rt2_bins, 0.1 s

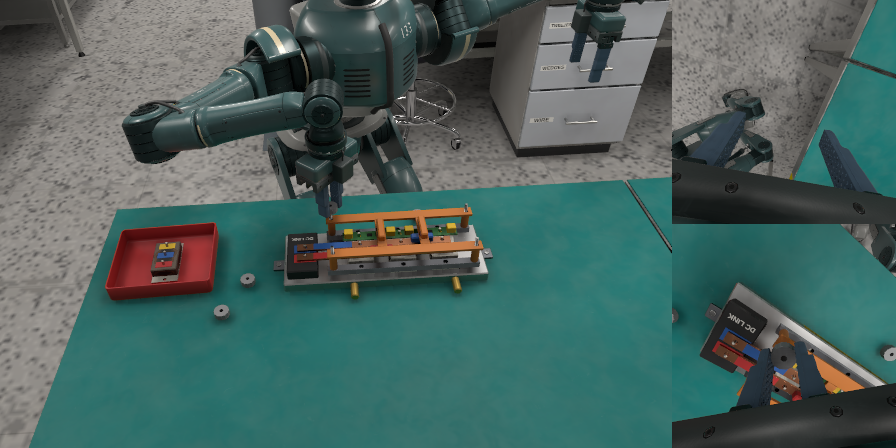R 363 -261 105, 0 0 -100, -36 93 0, 24. L 362 339 207, 0 -3 -100, 92 -38 1, 80. Base. Camera 1085 -616 780, -66 34 -67, 49 87 -4

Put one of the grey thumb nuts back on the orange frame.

0 128 128 126 128 128 142 222 128 128 128 128 128 128 69 128 128 128
